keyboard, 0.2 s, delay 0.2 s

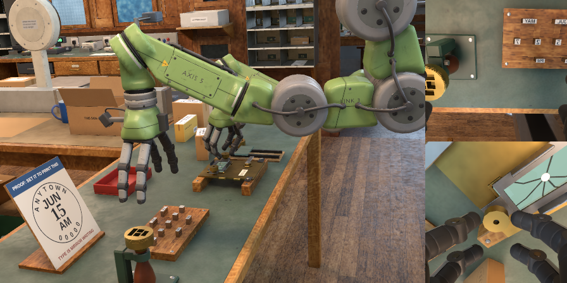R -5 470 1385, -12 98 18, -82 0 -57, 28, tips 18 -22 147, 18 22 146, -18 22 147, -18 -22 146. L -146 350 879, 0 100 0, 33 0 94, 126, tips 18 74 147, 18 -74 147, -18 -74 147, -18 74 147. Base. Camera 535, -2 30 95, 100 7 0

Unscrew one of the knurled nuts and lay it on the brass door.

R> d7 s1 e25
